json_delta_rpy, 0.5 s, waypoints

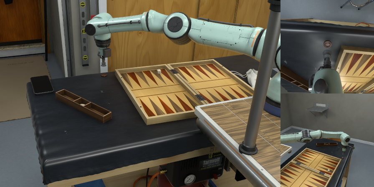R 900 404 53, 0 0 -100, 30 -95 0, 40. Camera -505 781 670, 82 -33 -46, -36 -93 3

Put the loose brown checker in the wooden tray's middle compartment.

{"arm": {"position": {"x": 1.2, "y": -0.5, "z": -50.6}}}
